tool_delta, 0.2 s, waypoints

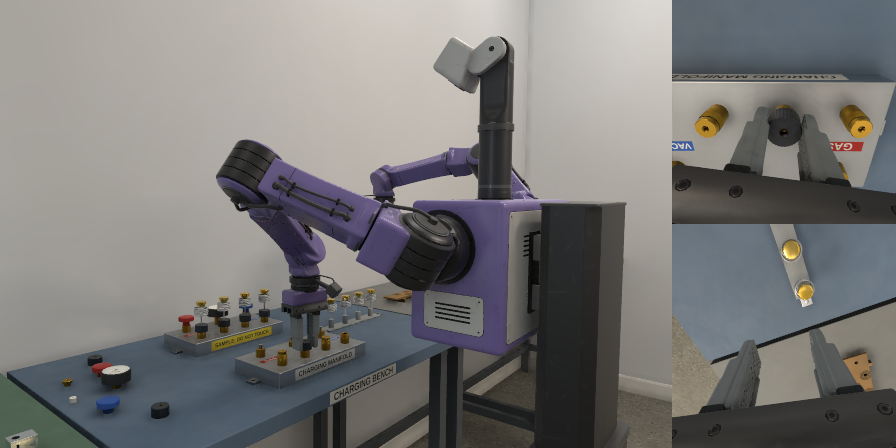R 153 168 1578, 0 100 0, -63 0 78, 50. L -69 339 1103, 0 100 0, -78 0 -63, 31. Base. Camera 405, 0 6 100, 100 0 0

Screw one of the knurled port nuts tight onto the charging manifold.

R500500500 L500500499500500568469
